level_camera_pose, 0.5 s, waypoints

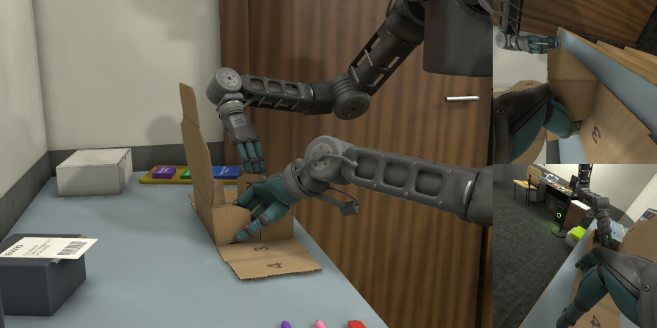R 12 289 1246, 15 99 4, 25 0 -97, 96, tips 15 -12 123, 21 104 125, 4 107 125, -12 107 121. L -16 329 919, -70 69 -18, 24 0 -97, 0, tips 14 -41 123, 21 -54 124, 5 -54 124, -12 -54 122. Base. Camera 349, 0 21 98, 100 2 0
R503572562515599504525500403096t500500500i500500500m500500500r500500500 L496582480430569482524500403000t500500500i500500500m500500500r500500500 B500500500

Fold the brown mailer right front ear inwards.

R499571542515599504525501403096t500500501i501501500m500499500r499500500 L497585479429568482524499403000t503485494i499508497m499503499r500503499
